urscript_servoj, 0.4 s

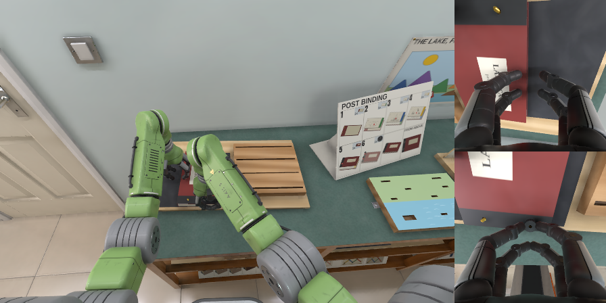R joints -33 -10 78 34 133 132 -110, 440 45 55, -7 0 -100, 9 -100 -1, 15, tips 18 -15 146, 18 16 146, -18 5 143, -18 -5 143. L joints 0 11 41 58 134 140 36, 567 170 49, 0 -13 -99, 3 99 -13, 27, tips 18 22 146, 18 -22 146, -18 -22 146, -18 21 147. Torso joints 689. Base. Camera 110 -1 731, 63 -2 -78, -2 -100 0
servoj([-0.5747, -0.1774, 1.3626, 0.5899, 2.3298, 2.3091, -1.9239]) # right
rq_move(225) # right
set_thumb([0.018, -0.015, 0.146]) # right
set_index([0.018, 0.016, 0.146]) # right
set_middle([-0.018, 0.005, 0.143]) # right
set_ring([-0.018, -0.005, 0.143]) # right
servoj([0.0063, 0.1867, 0.7091, 1.0089, 2.3313, 2.4456, 0.6307]) # left
rq_move(200) # left
set_thumb([0.018, 0.022, 0.146]) # left
set_index([0.018, -0.022, 0.146]) # left
set_middle([-0.018, -0.022, 0.146]) # left
set_ring([-0.018, 0.021, 0.147]) # left
set_torso([0.689])
set_base([0.000, 0.000, 0.0000])

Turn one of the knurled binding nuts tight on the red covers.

servoj([-0.5776, -0.1183, 1.1737, 0.7975, 2.3241, 2.3636, -1.0167]) # right
rq_move(255) # right
set_thumb([0.018, -0.003, 0.141]) # right
set_index([0.018, -0.002, 0.139]) # right
set_middle([-0.018, -0.004, 0.139]) # right
set_ring([-0.018, 0.005, 0.139]) # right
servoj([0.0060, 0.1856, 0.7080, 1.0081, 2.3299, 2.4445, 0.6309]) # left
rq_move(197) # left
set_index([0.018, -0.024, 0.147]) # left
set_middle([-0.018, -0.022, 0.147]) # left
set_ring([-0.018, 0.022, 0.147]) # left
